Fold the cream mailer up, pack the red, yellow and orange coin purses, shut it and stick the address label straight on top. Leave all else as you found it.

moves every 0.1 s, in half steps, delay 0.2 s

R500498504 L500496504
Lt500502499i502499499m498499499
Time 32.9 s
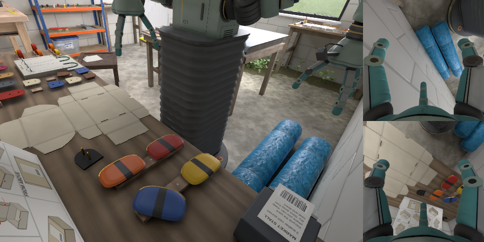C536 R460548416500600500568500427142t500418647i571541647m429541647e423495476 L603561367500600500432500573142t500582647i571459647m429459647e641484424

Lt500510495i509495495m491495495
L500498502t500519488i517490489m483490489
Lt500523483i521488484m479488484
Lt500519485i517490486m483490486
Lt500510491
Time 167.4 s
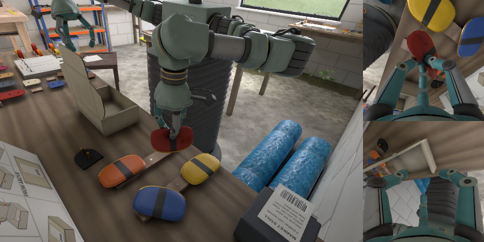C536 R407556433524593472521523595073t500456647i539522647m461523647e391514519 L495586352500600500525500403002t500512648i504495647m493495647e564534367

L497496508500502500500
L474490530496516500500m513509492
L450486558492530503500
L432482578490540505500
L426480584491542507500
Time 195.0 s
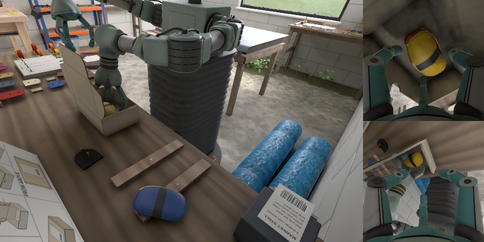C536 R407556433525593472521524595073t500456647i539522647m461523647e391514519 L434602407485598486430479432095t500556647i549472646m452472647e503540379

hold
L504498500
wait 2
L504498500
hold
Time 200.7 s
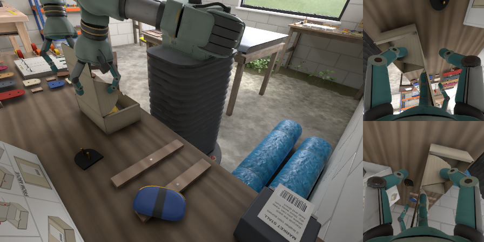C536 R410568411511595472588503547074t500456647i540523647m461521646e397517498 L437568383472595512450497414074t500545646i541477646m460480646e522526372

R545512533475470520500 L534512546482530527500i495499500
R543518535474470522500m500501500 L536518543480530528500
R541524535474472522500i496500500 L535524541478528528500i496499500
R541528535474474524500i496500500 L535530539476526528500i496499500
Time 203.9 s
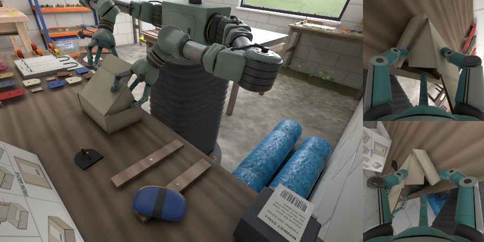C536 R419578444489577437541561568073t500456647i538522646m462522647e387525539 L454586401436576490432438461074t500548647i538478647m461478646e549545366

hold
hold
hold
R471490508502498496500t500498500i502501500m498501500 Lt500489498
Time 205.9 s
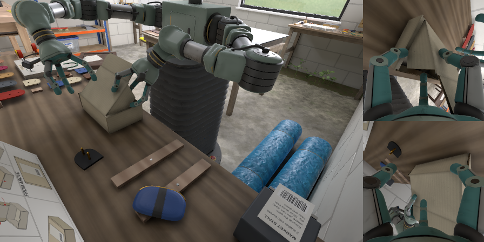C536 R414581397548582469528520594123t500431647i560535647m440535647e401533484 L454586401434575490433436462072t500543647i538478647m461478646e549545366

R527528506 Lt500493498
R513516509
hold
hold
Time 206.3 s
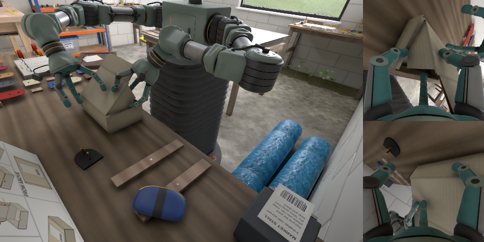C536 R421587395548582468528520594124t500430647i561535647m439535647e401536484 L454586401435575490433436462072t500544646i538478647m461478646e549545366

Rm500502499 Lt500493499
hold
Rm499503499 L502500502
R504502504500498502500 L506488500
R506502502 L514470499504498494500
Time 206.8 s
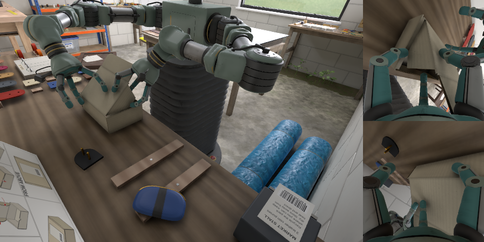C536 R421588395548582468528520594124t500430647i561535647m439534646e401536484 L454586401435575490433436462072t500544646i538478647m461478646e549545366

R506504502m500504500 L529444512509496487500
R506504504498498504500m502504501 L544424529513496483500t500496500
Rm503503501 L556412546516496479500t500503501
Rm504502501 L558412554518496475500t500507501i502499500m499499500
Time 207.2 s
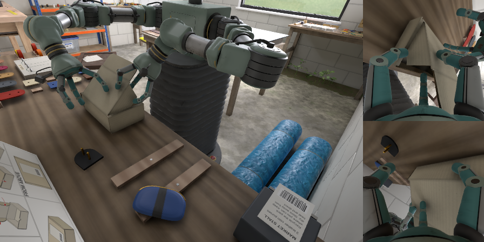C536 R422588395548582469527520594127t500430647i561535647m435536646e401536484 L460576403440580493429444457068t500537646i538478647m461478646e550538366

Rm505502501 L549416560520496472500t500507501
Rm506502501 L535426565522494470500t500506500
Rm506502501 L516440571524494468500t500505500i503498500m497498500
Rm507502501 L500452576523494466500t500504500
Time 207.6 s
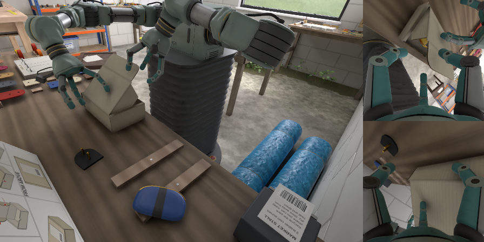C536 R422588395548582469527520594127t500430647i561535647m436536646e401536484 L468564412452588501424459450074t500545647i539477647m460477646e548526367

L488460579525494464500t500505500i505497500m496497500
Rm507502501 L484462579525492464500i503498500m497498500
Rm507502501 L484464579525492466500t500505500i505497500m495497500e414470529
L486466577523494466500i503498500e418478531
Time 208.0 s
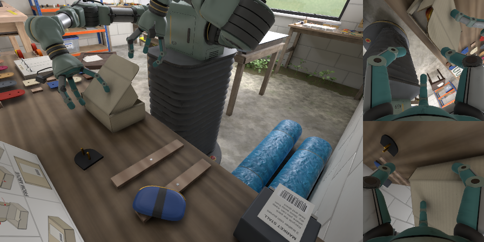C536 R422588395548582469527520594126t500430647i561535647m438535646e401536484 L468556428475596515420488441085t500551647i544475647m456475647e532518371

Rm507502501 L481476568525494466500t500504500i504498500m496498500e424492528
L476486556525494466500
L469502539526492468500
Rm505503501 L464516527526492468500
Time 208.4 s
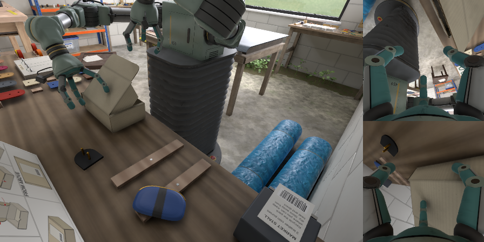C536 R422588395548582469527520594124t500430647i561535647m440535647e401536484 L465552439492596528422511439093t500555647i547473647m453473647e518515376

L461524519526492468500
L463524517524494468500
L475516512516496479500
Rm504503501 L489508507507498489500
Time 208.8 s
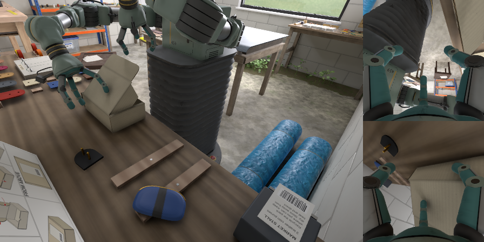C536 R422588395548582469527520594124t500430647i561535647m440535647e401536484 L459555443510590543430536439094t500555647i548473647m452473647e508522379

hold
hold
R502500502500498502500m504503500
hold
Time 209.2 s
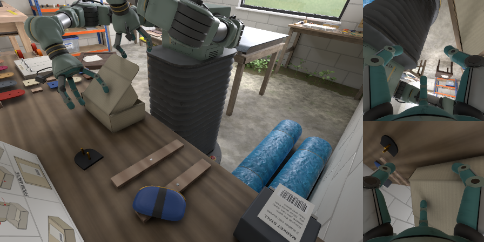C536 R422588395548582469527520594124t500430647i561535647m440535647e401536484 L457557444514588546432542440094t500555647i548473647m452473647e505523380

hold
Rm503503500
Rm503503500
L495496492504500498500
R502500504 L491498485509500493500
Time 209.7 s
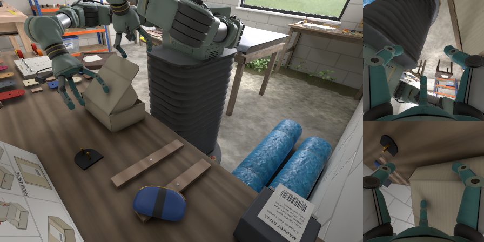C536 R422588395548582469527520594124t500430647i561535647m440535647e402536484 L457557444513588546432542440094t500555647i548473647m452473647e506523380

R504498504500500500500m502503500 L489506485
R504498504500500498500 L491516493502498498500
R506496502500500496500 L498526502494498504500
R508496501500500496500 L503534508491496509500t500504500
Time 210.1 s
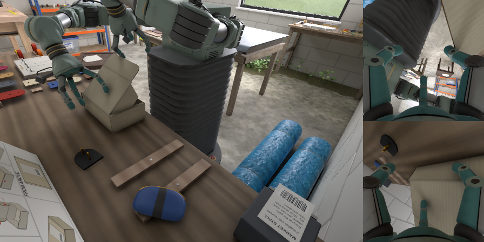C536 R422588395549582469527519594124t500430647i561535647m441535647e401536484 L455557442516585549433546441092t500552647i548473647m452473647e505525380

R506496502m499503500 L507540511489496511500t500506500
L511542515489496511500t500506500
Rm498501500 L515544515487498511500t500507500
Ri499502500m498499500 L515546515487498511500
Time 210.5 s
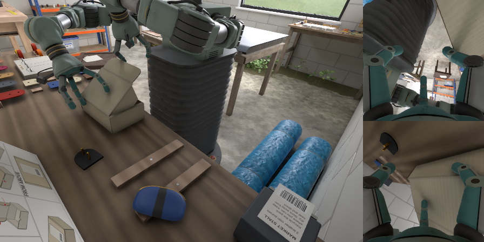C536 R423588395550581469527519594125t500430647i562534647m441538647e402537483 L456565444509590543432537437092t500552647i548473647m452473647e506527379

Rm498498500 L513548515487498513500t500508500
Rm499498500 L509550513487496513500
Ri498504500 L505556508485496515500t500508499
R504498504502502498500i497505500 L500560502481496518500t500509499
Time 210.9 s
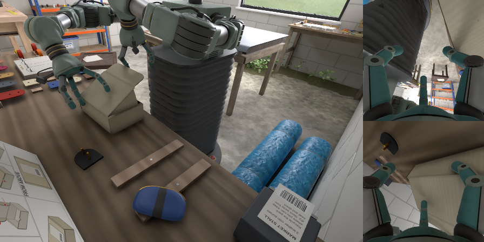C536 R423588395550581469527519594125t500430647i563532647m439536647e402537483 L459573446501594535430526433093t500553647i548473647m452473647e507530378

R504498504i497506500 L494562496479496520500
Ri496506500 L487560491478496522500t500511499
Ri495509500 L477556482476494524500t500512499
Ri492511501 L470552474474494526500t500514499
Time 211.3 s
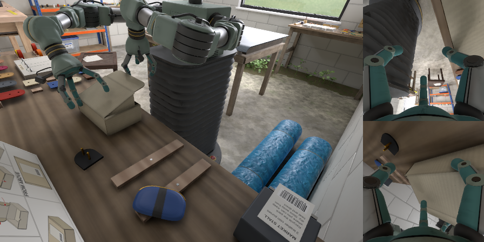C536 R422588395549581469526520594127t500430647i569526645m439536647e402537483 L458584445489597522430508429090t500550646i548473647m452473647e507533377

Ri489514502 L461544467474496528500t500517499
Ri485517502 L457534465476496526500t500521499
R512500505504506496500i484517502 L468520474483498517500t500519499
Ri487513501m503501500 L485502491t500515499
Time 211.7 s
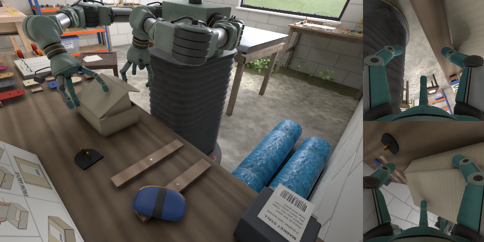C536 R422587395550581470526520595129t500430647i566532646m435534646e402536483 L452592439473596507432486428095t500557646i548473647m452473647e506534378

Ri488511500m505501501 L511480513500502500500t500510499
Rm506501501 L531460532506502496500t500506499
Ri491506500m506501501 L539444541509502493500t500502499
Ri495502501m506501501 L537434541509502491500t500499500
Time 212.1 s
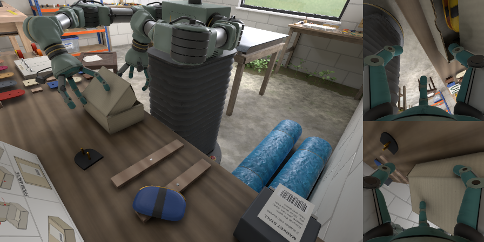C536 R423588395551581470527519594127t500430647i556543646m436535646e402537483 L454589442473596507432486428101t500565646i548473647m452473647e506533378

Ri497499501m506502501 L527428532508502493500t500498500
Ri499498501 L516424523506502494500t500497500
Ri500497500 L499428510t500496500
Ri501497500m502501500 L486434499t500496500
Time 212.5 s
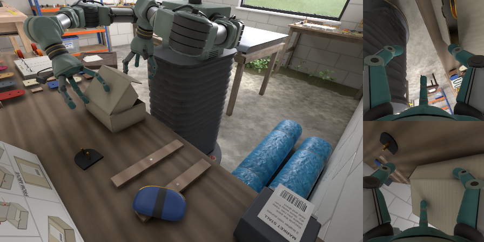C536 R423588395550581470528518594124t500430647i555543647m440535647e402537483 L458579447477597511431492428099t500562646i548473647m452473647e505526379

Ri504494500 L475454488t500495501
Ri506494500 L473474482
L481490485
Ri503498500m501502500 Lt500499500
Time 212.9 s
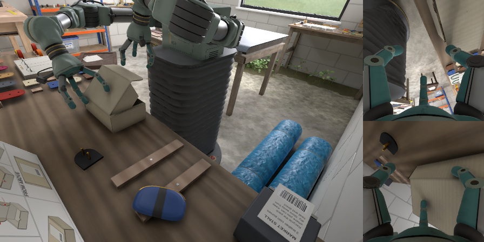C536 R423588395550581470528518594123t500430647i558537647m440535647e402537483 L455570445478597512431493428095t500557647i548473647m452473647e506521380

L500498498
Rm500502500
hold
L502500502
Rm500501500 L506510500498502502500
L508524497496502504500
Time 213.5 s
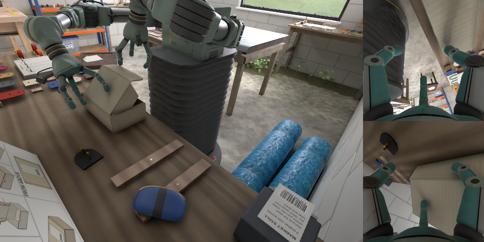C536 R423588395550581470528518594124t500430647i561535647m440535647e402537483 L453570444478597512431493428094t500556647i548473647m452473647e506521380

Rm499501500 L508536497494502506500
R504498504 L504542500493500509500
R513502507499496512500 L500546498491498509500
R521504510498492520500m499500500 L494548496491498509500
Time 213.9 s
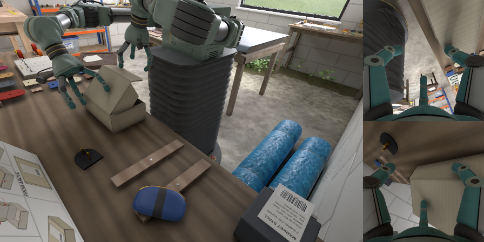C536 R423588395550581470528518594125t500430647i561535647m439536647e402537484 L454575443475596509431488429094t500556647i548473647m452473647e506524379

R519502509498494520500 L489544491491498509500
R512500505 L487542487491498509500
L482538481491498509500
L478534480492498507500t500503500
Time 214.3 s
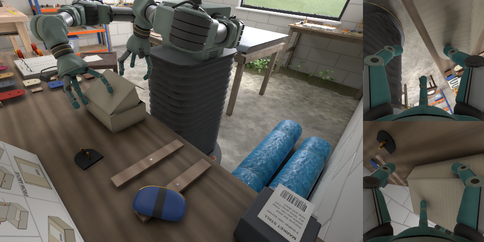C536 R425589396543585470523522595124t500430647i561535647m439534647e401534485 L453583442470595504432481429093t500553647i548473647m452473647e505527379

L483520483t500504500
Lt500505500
Ri499503500
L500500500t500506500
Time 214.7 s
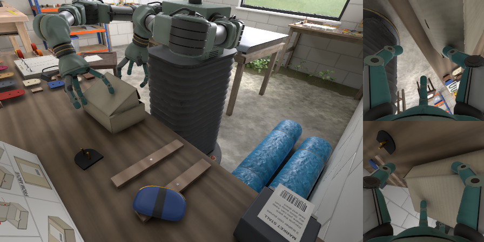C536 R425589396543585470523522595125t500430647i562533647m439536647e401534485 L449588439466594500433476429092t500552646i548473647m452473647e505530379

Ri499504500 Lt500507500
R502500502500498500500i499504499
R506506502498496500500i498505499 L502506500t500508500
R510516501498492502500 L506512498
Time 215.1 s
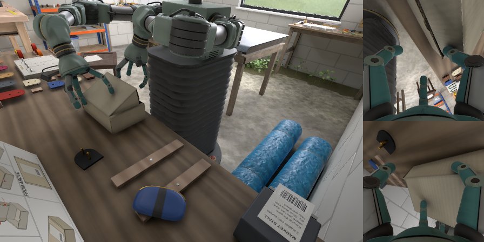C536 R425589396542585470522522595125t500430647i562533647m439536647e401534484 L449588439466594500433476429093t500553646i548473647m452473647e505530379

R514524503497488508500m501500500 L508518495502498500500t500508500
R516526503495488512500i499505500 L508516493t500508500
R516522503497492512500 L506508494t500509500
R512516501499496508500m504503501 L504500498t500511500
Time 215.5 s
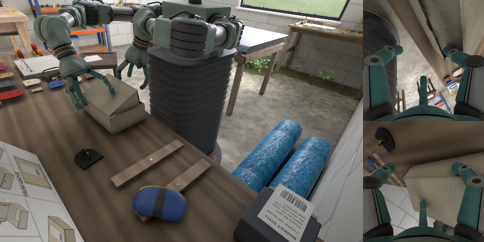C536 R426591396542586471515525596126t500430647i561535646m436533646e402535484 L450592438467594500434476429092t500552647i548473647m452473647e506532378

R510518501499498510500 L513494511
R510522501497498514500m504504501 L526490524498498502500t500512500
R510524501496496520500i498503501m505505501 L535488535t500512499
R508520501496496520500i498502501 L539488539
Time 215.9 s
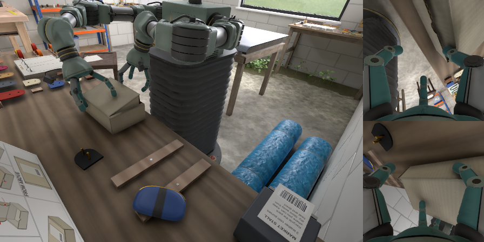C536 R427593396538588471511526596127t500430647i562536646m437534646e402535484 L453592440466594500434476429096t500558647i548473647m452473647e505533378

R504512502497498516500m505503501 L528490530t500496500
Ri498500500 Lt500492500
Ri499499500m505503501 Lt500492500
hold
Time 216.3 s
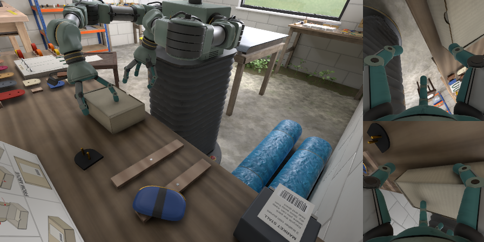C536 R428595396531590471507528596126t500430647i561538647m438535646e402533483 L458590445466594499435475428097t500560647i548473647m452473647e502531380

Ri500498500
R502502502m506503501 L504492498
R498484498i501498500 L513464481
R494460498m507503501 L523436460500502500500t500498500i497502500m503502500
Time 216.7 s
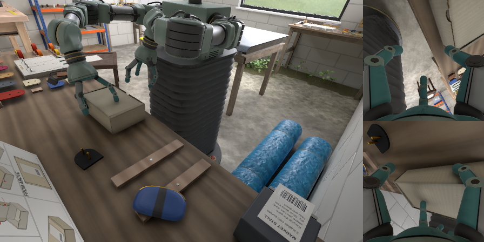C536 R428595396531590471507528596126t500430647i560536647m437535646e402533483 L458590445466594499435476428095t500556646i548473647m452473647e502531380

R485430507 L533434429498506498500t500497500
R479414520t500503500i497498500m502496500 L541454405498508498500t500497500i496502500m505502500
R478428528502502504500m500495500 L545474388496508498500t500496500i496502500m504502500
R480454530506504506500t500506501i491495501m505492501 L547480384496510498500t500496500i496502500m504502500
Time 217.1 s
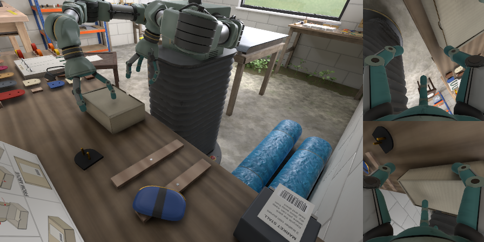C536 R426588397530591471507529596123t500430647i561535647m444538647e402527485 L462581436466594499433476430090t500554646i546474647m454474647e517525374

R484480529509506509500t500503500i496498500m502496500 L549484386496510498500t500495500i496502500m504503500
R484492527511508509500t500507500i494496500m505496500 L551484388494512496500t500495500i496502500m504503500e635500481
R486500527511508511500t500509499i497498499m502499499 L558488391490512499500t500495500i496502500m504503500e632498492
R486500527511508511500t500509499i494497499m505497499 L564488395486514499500t500495500i496503500m504502500
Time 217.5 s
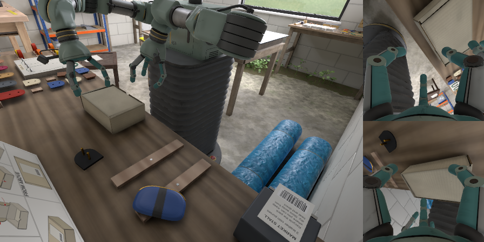C536 R422580401526593473508526596110t500435647i554531647m447531648e401521488 L470578415467594500429475435080t500549646i541476647m459476647e544526367

R488500529511508511500t500507500i491495500m508495500 L573492402482516499500t500495500i496503500m504502500
R486500527513508511500t500506500i493496500m510494500 L577494406480518500500t500495500i496503500m504502500
R486500527513508509500t500506500i490494500m510494500 L583498411476518500500t500496500i495502500m504502500
R486502527513508509500t500506500i493496500m506497500 L587500413474518502500t500496500i495502500m504502500
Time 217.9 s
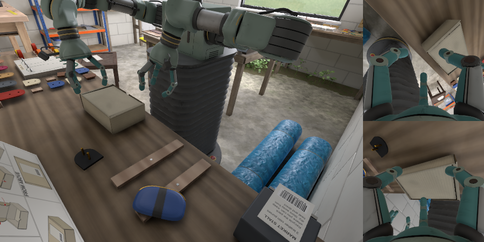C536 R419581406518596479512520597093t500445647i547527646m453527647e402518489 L482577396467594495423470444069t500543646i537479647m463479647e567527368

R486502527511508511500t500506500i491494500m504498500 L592500417472520502500t500496500i495502500m504502500
R486500527511508511500t500510500i493496500m507496500e510480497 L594500416472520500500t500496500i496503500m504502500
R488500527511508511500t500512500i491495500m510494500 L594500416472520500500t500496500i496503500m504503500
R488500527511508509500t500512500m511494500 L594502416472520500500t500496500i496503500m504503500
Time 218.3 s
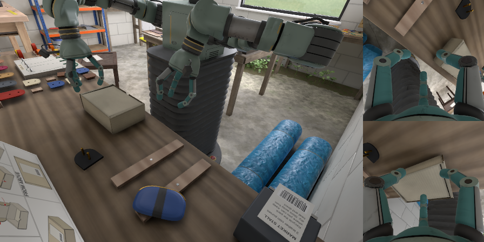C536 R416582411510599486516512598072t500455647i536521647m462522647e403515489 L500577377465592483417461461057t500537646i531482647m468482647e590532375

R488502527511506511500t500512500i491495500m510494500 L594502418472522502500t500496500i495503500m504503500
R486502527511506511500t500503499i496498499m504498499 L596504420470522500500t500496500m504502500
R486502527513508511500t500506498i490494497m508495497 L596504422470522502500t500496500
R488500525511508509500t500505500i496498500m505497500 L598506424468522501500t500499500i497501499m503501499e578544576
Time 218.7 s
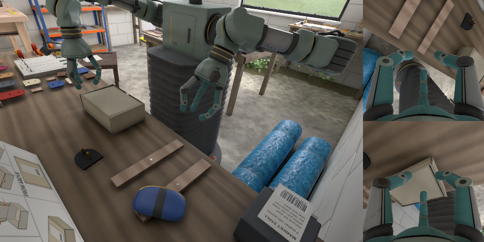C536 R413582416503600493520507598047t500468646i528516646m473516647e404511489 L517578361461588472413455479046t500532646i526485647m473485647e609540386

R491500519t500509501m503498501 L601506426468524503500t500495499i492504498m507504498e572544579
R495498510502502504500t500502501i499499501m502499501 L603508428468524503500t500499500i498501500m502501500e562544577
R498498504t500504500i497498500m503498500 L603510430468524503500t500495499i494503498m506503498e554540576
Rt500501500i499499500m501500500 L605510430468524501500t500501501i504498501m497498501e543532567
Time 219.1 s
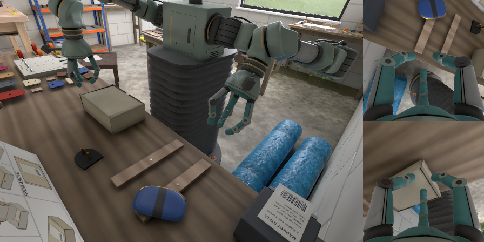C536 R411583419498600497523503597036t500475647i524514646m478513647e404510489 L535579347455581462413452501035t500528646i521488646m478487645e623548401

Rt500505499i496498499m505497498 L605510430466524501500e537530563
Rt500501500i498499500m501500500 L607512429466524501500t500502501e526528550
Rt500503499i496498499m504497499 L605510430466524503500e519530543
Rt500499501i500500501m499501501 L603512432466524503500e508530525
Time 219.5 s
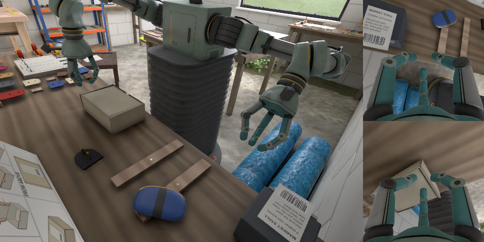C536 R412583419498600498523503597029t500478646i520512646m481511646e405510489 L554582334448572454415453523040t500528647i524486646m476486646e630554413

L591516435470522502500e499530508
Rm498501501 L572522440474518500500
L532534449482512499500
L501542462
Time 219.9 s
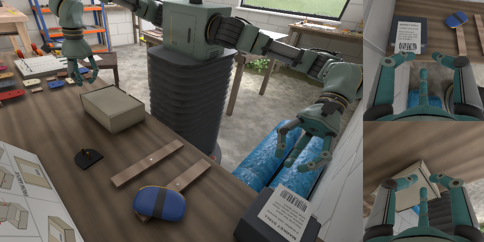C536 R412583419498600497523503597030t500477647i520512646m481511646e405510489 L570584323441563450420457541041t500529647i525486646m475486646e631560417

L486532477
hold
hold
hold
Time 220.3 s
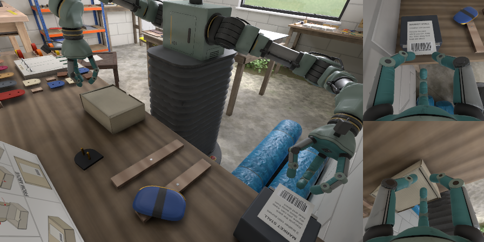C536 R411583419498600498523503597030t500477647i520512647m480511647e405510489 L571591316439560449421460547041t500529647i525486646m475486646e629561413

hold
hold
L498496504
L498496504500502500500
